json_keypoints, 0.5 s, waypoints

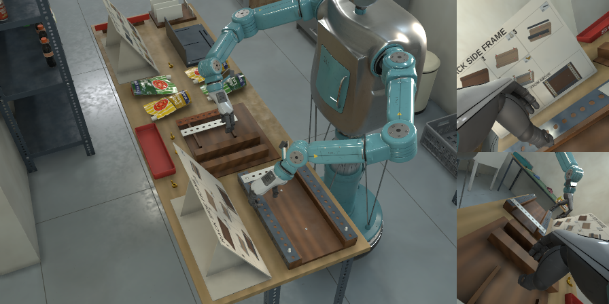R 525 -66 947, 1 3 -100, 0 100 3, 45, tips 15 17 124, 21 76 125, 4 77 126. L 563 335 962, -1 -10 -100, -100 -6 1, 49, tips 16 3 124, 21 -61 125, 4 -61 125. Base. Camera 997 1253 2178, -24 -67 -70, -93 37 -3
{"right": {"points": [523.2, -69.4, 1066.5, 524.7, -98.7, 945.7, 524.4, -33.7, 947.4], "thumb": [15.2, 16.8, 124.4], "index": [21.3, 76.4, 125.1], "middle": [3.8, 77.2, 125.7]}, "left": {"points": [563.3, 347.0, 1081.7, 528.4, 333.5, 962.7, 596.9, 337.5, 961.9], "thumb": [15.6, 2.6, 124.3], "index": [20.8, -61.0, 125.0], "middle": [3.9, -61.1, 125.3]}, "base": [0.0, 0.0, 0.000]}

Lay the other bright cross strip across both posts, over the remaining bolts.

{"right": {"points": [556.8, -168.2, 1033.4, 557.5, -198.3, 912.7, 557.2, -133.0, 914.1], "thumb": [15.3, 16.5, 124.4], "index": [21.2, 76.5, 125.1]}, "left": {"points": [563.1, 347.2, 1081.2, 528.1, 333.7, 962.2, 596.6, 337.7, 961.4], "thumb": [15.2, 2.9, 124.1], "index": [20.5, -61.3, 124.7], "middle": [3.9, -61.0, 125.3]}}
